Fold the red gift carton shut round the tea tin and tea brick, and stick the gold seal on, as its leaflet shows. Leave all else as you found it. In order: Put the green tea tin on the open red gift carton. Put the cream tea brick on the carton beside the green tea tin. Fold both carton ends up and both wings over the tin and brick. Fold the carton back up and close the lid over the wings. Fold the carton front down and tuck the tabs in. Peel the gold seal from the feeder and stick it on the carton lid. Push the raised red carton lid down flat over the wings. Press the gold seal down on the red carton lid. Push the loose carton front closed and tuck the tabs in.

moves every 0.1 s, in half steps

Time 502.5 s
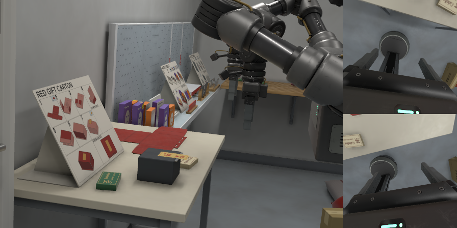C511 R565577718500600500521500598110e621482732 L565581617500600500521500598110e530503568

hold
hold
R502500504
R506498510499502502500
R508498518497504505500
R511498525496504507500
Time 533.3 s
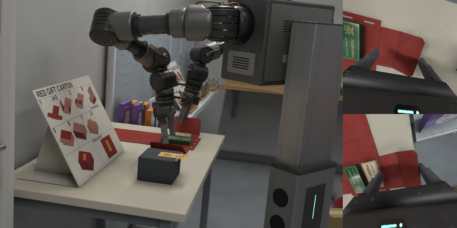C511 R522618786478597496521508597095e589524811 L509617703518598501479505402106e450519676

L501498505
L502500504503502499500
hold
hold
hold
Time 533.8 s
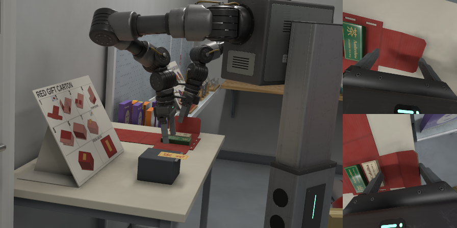C511 R522618786478597496521509597095e589524811 L510617704518598502478506403106e450519676

hold
hold
hold
R503504511502500501500 L490506490
R506512522503500499500 L477512480
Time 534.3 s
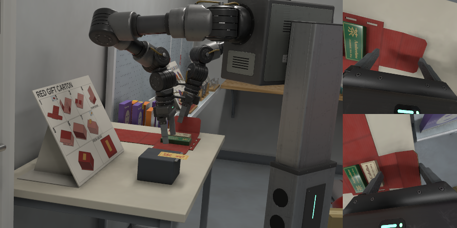C511 R523618787477597496521509597095e589524811 L509618703518598502478506403106e450520674

R506518526505500499500 L471518474
R505520524 L470524476
R504524516 L471532486
R504526509 L477534496
R502524504 L483530502
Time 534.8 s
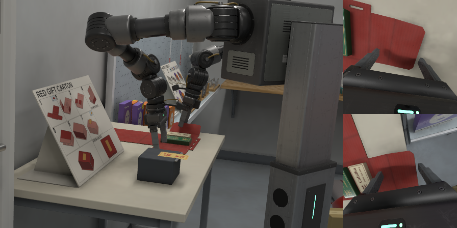C511 R524624792478598498521507597095e591528811 L502625698519598502478506403106e448524664

R502520504e498508496 L486526501
R500514500e493500496 L491518499
R501506498e497502498 L496510500
R501502498
hold
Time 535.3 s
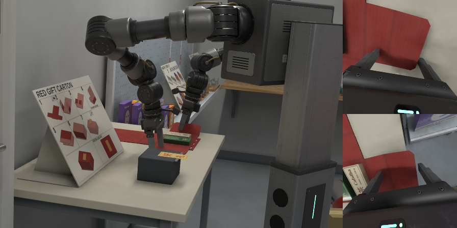C511 R524627792478598498521507598095e590529811 L499629699518598502478506403106e449526663

hold
L500500500
hold
hold
R500496493 L502500508
R497494485 L503500515
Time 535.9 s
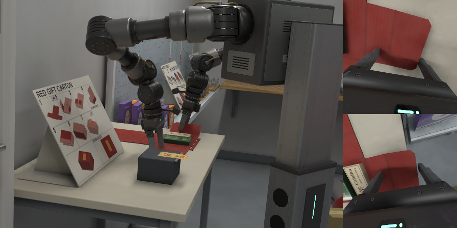C511 R524626791478598498521507597095e590529811 L500629700518598502479506403106e449526664

R497494485 L503494518
R497492489 L504486516
R498482487497498501500 L503470518504500500500e498476511
R497474482493498500500 L505458524510498499500
R495464476488500500500 L506452529512498500500
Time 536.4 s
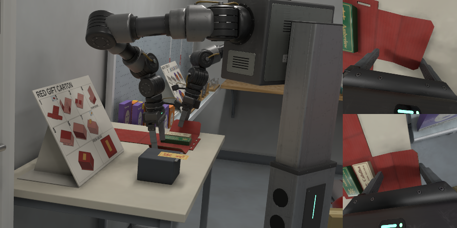C511 R523621788478597496521508597095e590527811 L500622703518598505479509403107e448522666

R493462468487500499500 L508454535512500500500
R492472458488498493500 L509468544511500504500
R490490453488496489500 L510488550511498509500
R489516459491498488500 L509516544511498509500
R492538470492498491500 L507538532509498508500
